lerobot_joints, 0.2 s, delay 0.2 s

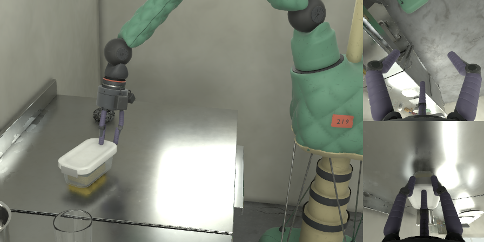R joints 58 37 15 64 -1 36 -70, 417 -733 891, 24 -9 -97, -17 98 -13, 38. L joints -31 29 10 88 -19 64 41, 493 -47 1142, 0 0 -100, 0 100 0, 102. Torso joints 285. Camera 1678 -404 1557, -90 -9 -42, -12 99 4
{"right_j1.pos": 57.9, "right_j2.pos": 37.1, "right_j3.pos": 15.0, "right_j4.pos": 63.6, "right_j5.pos": -1.3, "right_j6.pos": 35.5, "right_j7.pos": -70.1, "right_grip.pos": 38, "left_j1.pos": -31.2, "left_j2.pos": 29.2, "left_j3.pos": 10.3, "left_j4.pos": 87.9, "left_j5.pos": -19.0, "left_j6.pos": 64.5, "left_j7.pos": 41.2, "left_grip.pos": 100, "t1.pos": 284.8}

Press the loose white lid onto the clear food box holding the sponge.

{"right_j1.pos": 57.9, "right_j2.pos": 37.2, "right_j3.pos": 15.0, "right_j4.pos": 63.5, "right_j5.pos": -1.3, "right_j6.pos": 35.6, "right_j7.pos": -70.0, "right_grip.pos": 13, "left_j1.pos": -31.2, "left_j2.pos": 29.3, "left_j3.pos": 10.3, "left_j4.pos": 87.9, "left_j5.pos": -19.0, "left_j6.pos": 64.5, "left_j7.pos": 41.2, "left_grip.pos": 100, "t1.pos": 284.8}
